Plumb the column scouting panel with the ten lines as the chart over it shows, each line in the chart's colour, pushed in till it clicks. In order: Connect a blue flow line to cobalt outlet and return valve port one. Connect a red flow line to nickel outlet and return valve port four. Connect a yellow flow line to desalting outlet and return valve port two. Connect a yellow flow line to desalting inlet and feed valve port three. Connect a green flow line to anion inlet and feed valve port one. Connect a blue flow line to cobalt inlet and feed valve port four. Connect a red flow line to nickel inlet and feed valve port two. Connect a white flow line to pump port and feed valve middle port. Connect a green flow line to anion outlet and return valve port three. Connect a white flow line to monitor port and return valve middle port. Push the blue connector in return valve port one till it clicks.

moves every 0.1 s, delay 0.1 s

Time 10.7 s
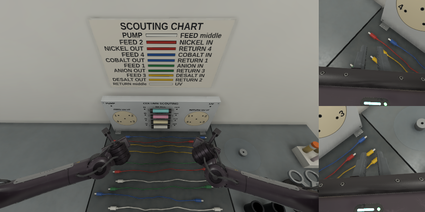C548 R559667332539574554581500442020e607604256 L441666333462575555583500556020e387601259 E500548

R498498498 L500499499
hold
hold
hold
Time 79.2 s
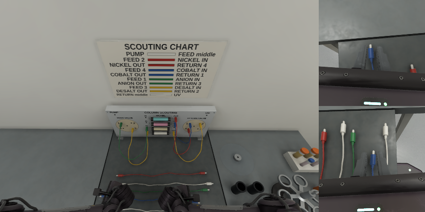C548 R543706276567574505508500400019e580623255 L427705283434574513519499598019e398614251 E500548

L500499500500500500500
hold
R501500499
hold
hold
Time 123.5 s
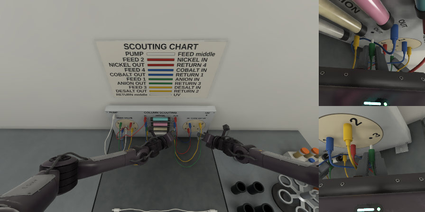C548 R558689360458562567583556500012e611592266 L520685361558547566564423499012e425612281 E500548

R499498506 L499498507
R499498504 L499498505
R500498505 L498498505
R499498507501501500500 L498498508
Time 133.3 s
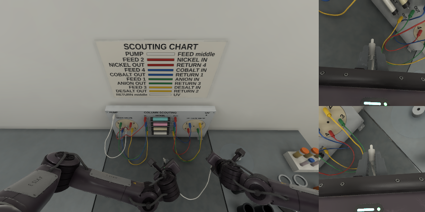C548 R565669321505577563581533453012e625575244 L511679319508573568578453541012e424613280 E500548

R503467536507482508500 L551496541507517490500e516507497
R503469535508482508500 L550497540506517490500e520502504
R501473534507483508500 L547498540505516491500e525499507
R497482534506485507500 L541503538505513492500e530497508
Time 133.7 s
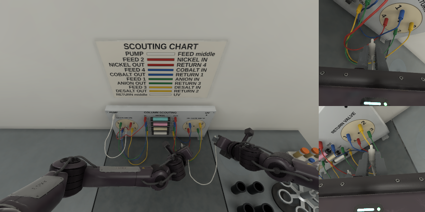C548 R567655337478569569586547480012e627566242 L535677337536563569578439515012e433614281 E500548

R492491534504488506500 L533507535504510494500
R489500531503491504500 L523509531503507497500
R490505525502494503500 L513509526502504498500
R492504516501497502500 L505507518501502499500
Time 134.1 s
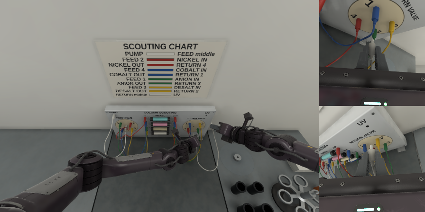C548 R564653351461563568584555497012e625573248 L548680351549556567575433501012e446612283 E500548

R496502509 L501503510
R498500503
hold
R499499499
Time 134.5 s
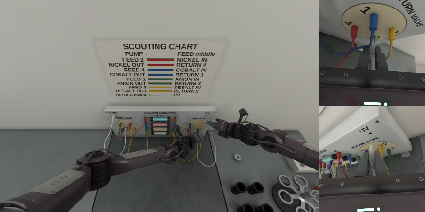C548 R563654355459562567583556499012e624575249 L550681356550555566574433499012e448612283 E500548

L498500500
hold
hold
hold
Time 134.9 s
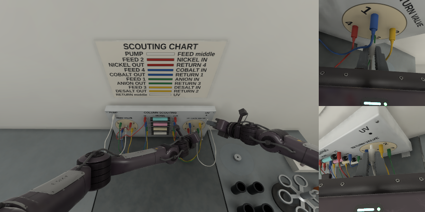C548 R563654355459562567583556499012e624575250 L550682356550555566574433500012e449612283 E500548

L498499499
hold
hold
hold
R499499504500499500500 L500499504
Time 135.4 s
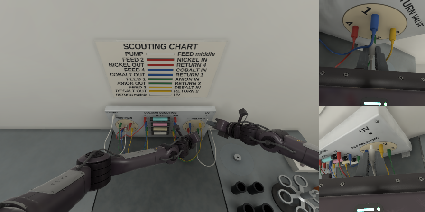C548 R563654355459562567583556499012e624575250 L549682356550555566574433500012e448612283 E500548

R499499510500498500500 L501498509501501500500
R499499513 L500498512
R499500513 L499498513
R499499510 L499498511
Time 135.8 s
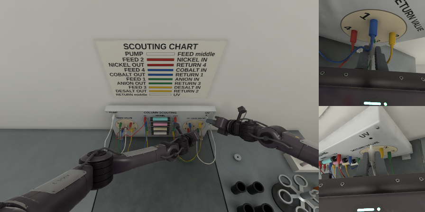C548 R562654360458562566583556500012e622578253 L550682360551555566574433499012e451611284 E500548

R499498507 L499498508
R499498505 L498497507
R499498505501500500500 L498496507e507494505
R499497507 L497496509
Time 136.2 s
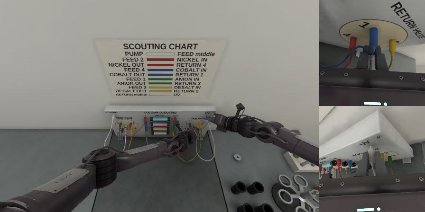C548 R563655363458562566583556500012e621579255 L550682363551555566574433499012e453609285 E500548

R499497510 L497496512501499499500
R500497512502501500500 L497497513
R500496513e497501508 L496496514
R500496516 L496496517
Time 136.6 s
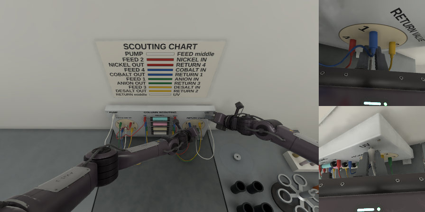C548 R563655366457562566583556501012e620580259 L550682366551556565574433499012e455609287 E500548

R501496518 L496496519502498500500
R500496515 L496496518
R500496514 L496496514
R500497510 L497497510
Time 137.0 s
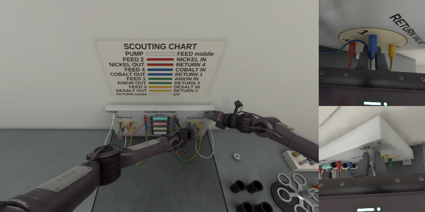C548 R562655368457563565583556501012e620580261 L550682369551556565575433499012e456608289 E500548

R500498505 L498497505502499499500
R499498502502501500500 L498498502
R499499501 L498498501
R498499501 L498498501501499500500
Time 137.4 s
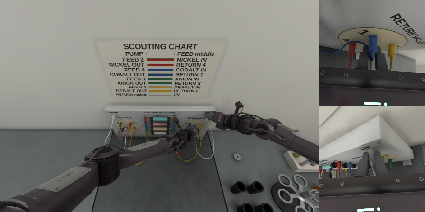C548 R563654366458562566583556500012e620579257 L550682366551555566574433499012e455609286 E500548

hold
hold
R499499499500500500500 L499499499500500500500
hold
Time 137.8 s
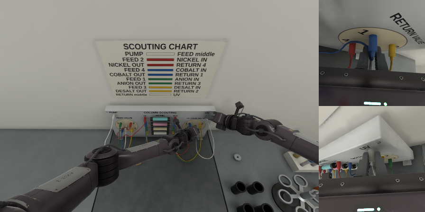C548 R563654365458562566583556500012e621579257 L550682366551555566574433499012e455609285 E500548

hold
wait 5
R499499498500500500510 L499499498500500500510
R499499498500500500507 L499499498500500500507
hold
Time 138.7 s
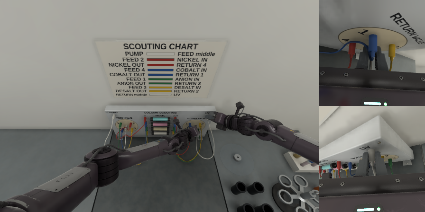C548 R563654365458562566583556500012e621579256 L550682365551555566574433499012e455609285 E500548

hold
hold
L499498499
R500498498 L498497498
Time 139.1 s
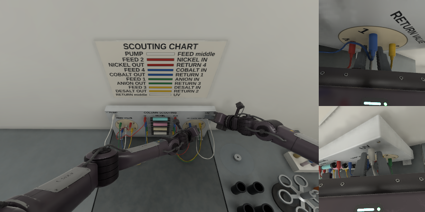C548 R563654365458562566583556500019e621579256 L550682365551555566574433499019e455609285 E500548

R501495495501500500500 L495494495
R503492489 L491491489
R505488480 L486486479
R506486472501500499511 L479482470501500500511
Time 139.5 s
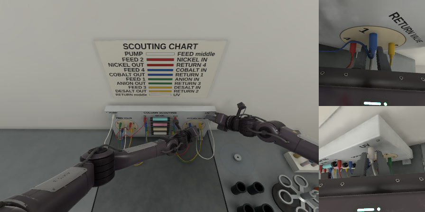C548 R564652361458562567583556501019e623575251 L548679361551555566574433499019e445610284 E500548

R505490467 L470479465e453502497
R503495466501501499500 L463478462501499501500e450498496
R500500468501501498500 L458478462e449495493
R497503470501501498500 L456478463500499502500e450492490
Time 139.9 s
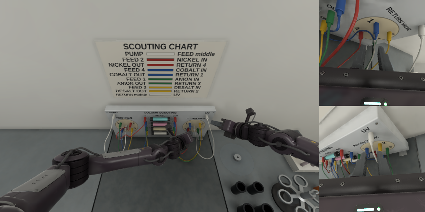C548 R567649348460562568584555500030e627566243 L535670347550555567575434499030e423610283 E500548

R497505470502501498500 L455477464501499502500e452488488
R497505470 L455478463501499502500e454486486
R497504471502501499500 L453480465501499502500e456483484
R497503473502501498500 L450483469501499503500e457480482
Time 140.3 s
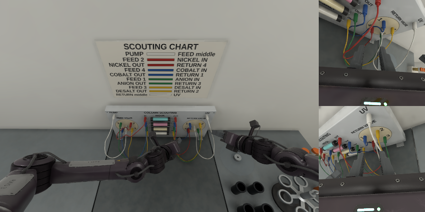C548 R566651335462561570585553501030e628561238 L515660331547556568577436499030e402604276 E500548

R497504476501501498500 L446488477502499503500e458477479
R496505479501501498500 L442493483502499504500e459474476
R497505483502501498500 L439497488502499504500e461470473
R497505484502501498500 L438499491502499505500e464467471
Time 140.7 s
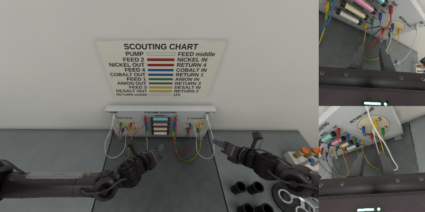C548 R565653326465561571587550500030e629559237 L491656322543557570580440499030e383592266 E500548

R497504484 L437500491503499505500e468465469
R497504484501501499500 L438500491503499505500
R497503485502501498500 L443500492502498504500
R498503487 L451500493501499504500
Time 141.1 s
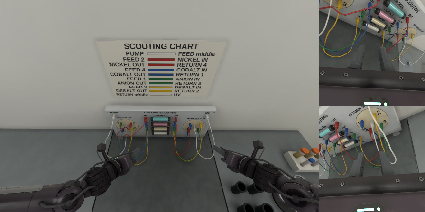C548 R564655319467560573588548500030e629559236 L464655318538558572585447498030e371576251 E500548

R499502491 L465500495501499503500
R499502494 L478500497501499502500
R499500498501500499500 L490500498
L497500499
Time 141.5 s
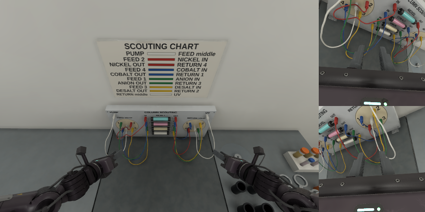C548 R564656316468559574588547500030e629560237 L451655317535558574586450499030e369570246 E500548

R500500499
hold
hold
hold
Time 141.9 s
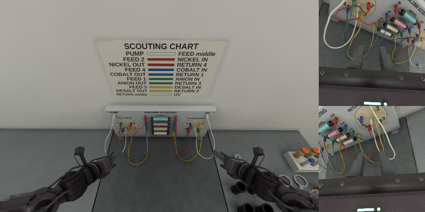C548 R564656316469559574589546501030e629560236 L450656317535558574587450499030e368570246 E500548

L501500498
hold
hold
R499499500500500500489 L500499499
R496500504
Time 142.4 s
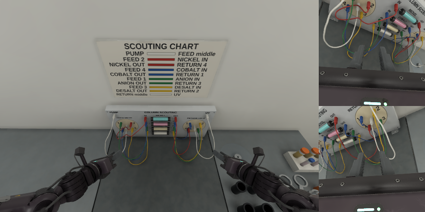C548 R564656316469559574589546500030e629560236 L451656317535558574587450499030e369570246 E500548

R493501510499500499500
R488503520496501496500
R482505530494500492505
R477506538493500487500
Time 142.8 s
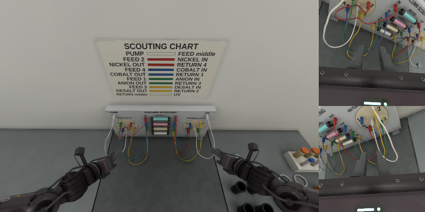C548 R559658323472563572591542498019e628567241 L451656317535558574587450499030e368570246 E500548

R476507543492500484500
R476507546495499484500e478542542
R478508545498498485500e473537544
R482510541500498488500
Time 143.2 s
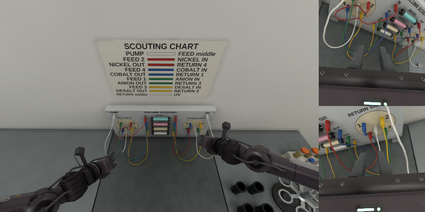C548 R549661343486574566598521497024e619585257 L451656317535558574587450499030e369570245 E500548

R486512535501499491500
R492514528501499495500
R496515523501500498500
R499515517
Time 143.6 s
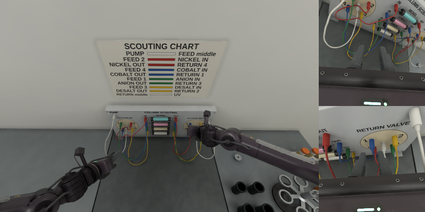C548 R544667358494574566600509499024e610594267 L451656316535558574586450499030e369570245 E500548

R499513513
R500510509
R500507506
R500504504
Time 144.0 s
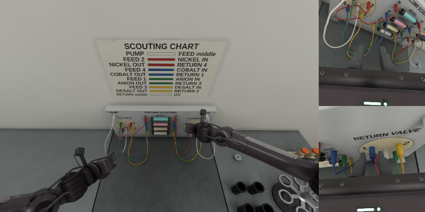C548 R544673364494574567600509498024e606596269 L451656316535558574586450499030e369570245 E500548

R500502502
hold
hold
hold
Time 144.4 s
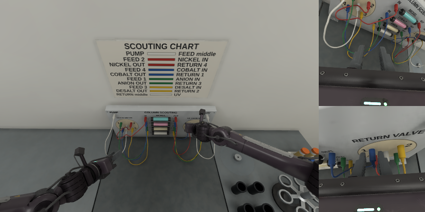C548 R544674365494574567600509498024e605597270 L451656316535558574586450499030e369570245 E500548

R501499499500500500476
hold
hold
hold
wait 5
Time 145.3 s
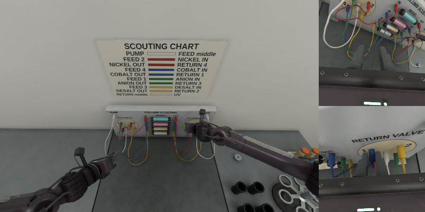C548 R544674365494574567600509498013e605597270 L451656316535558574586450499030e369570245 E500548

hold
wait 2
R500500500503499500500
R501499502505498500500
R501499505504499500500
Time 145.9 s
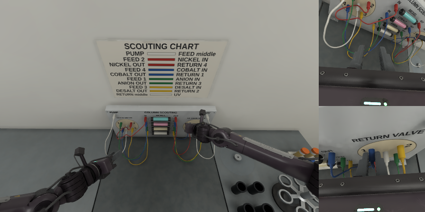C548 R544674366493572569600509500013e606597270 L451656316535558574586450499030e369570245 E500548

R501498508
R501497512501501501500e495499507
R501497515e495498508
hold
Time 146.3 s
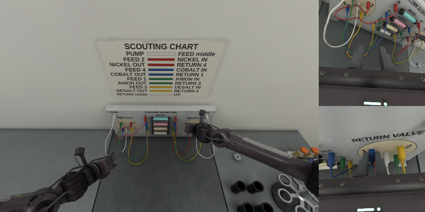C548 R543674368493572569600509500013e605597273 L451656317535558574586450499030e369570247 E500548

hold
R501498508
R501498504
R501499501502500500500
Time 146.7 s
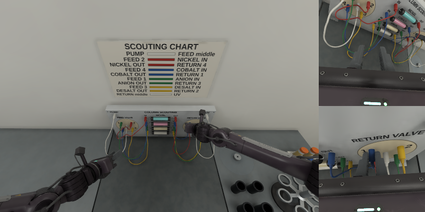C548 R544674367493572569600509500013e605597271 L451656317535558574586450499030e369570246 E500548

R500499499
hold
hold
hold
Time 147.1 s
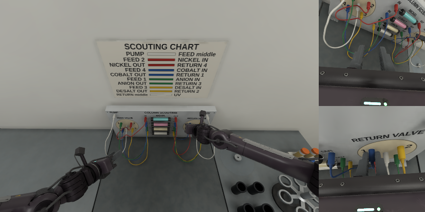C548 R544674366493571570600509500013e606596270 L451656316535558574586450499030e369570245 E500548

hold
R500499499500500500510
R500499499500500500506
hold
hold
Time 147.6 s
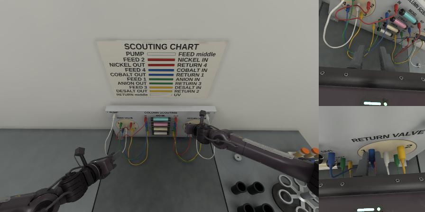C548 R544674366493571570600509500018e606596270 L451656316535558574586450499030e369570245 E500548

hold
R501496493
R502492486
R503487476501500501500
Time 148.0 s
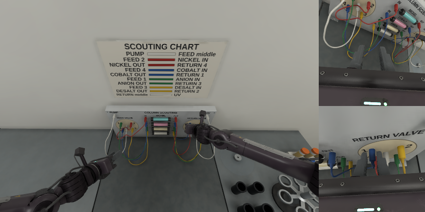C548 R544673364493571570600509500019e608595268 L451656316535558574586450499030e369570245 E500548

R503482466501500502511
R504481456502500503500
R505482449503501504500e523480475
R505485443503501506500
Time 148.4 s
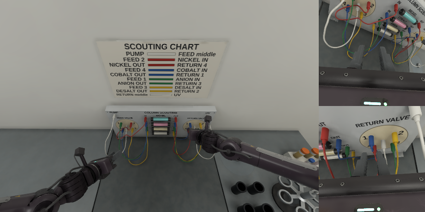C548 R545666348491570571599513500029e617588258 L451656316535558574586450499030e369570245 E500548

R506485441503501509500
R507486445503501510500
R507486453502501510500
R506489466502500508500
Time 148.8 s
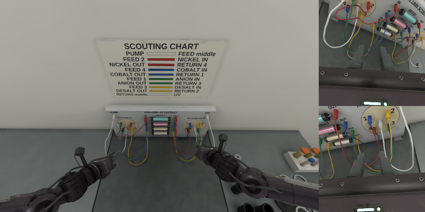C548 R547659324483565574597526499030e625577245 L451656317535558574586450499030e369570246 E500548

R504493479502500506500
R502497489
hold
hold
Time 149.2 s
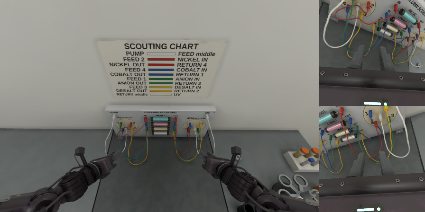C548 R549656316479563575595533500030e626574242 L451656317535558574586450499030e369570246 E500548

hold
hold
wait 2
R500500498
hold
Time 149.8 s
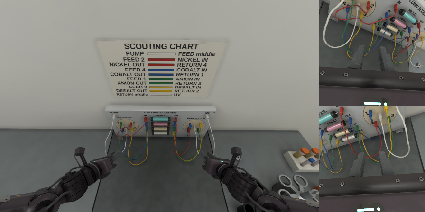C548 R549656316479563575595532500030e627574242 L451656317535558574586450499030e369570246 E500548

hold
hold
hold
hold
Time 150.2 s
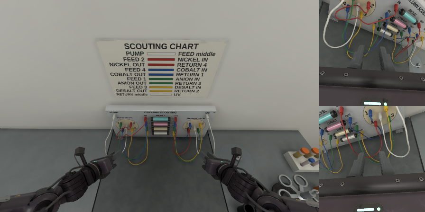C548 R549657316479563575595532499030e627574242 L451656317535558574586450499030e369570246 E500548

hold
hold
hold
hold
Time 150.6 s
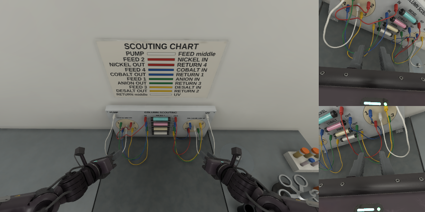C548 R549657316479563575595532500030e627574242 L451656317535558574586450499030e369570246 E500548

done
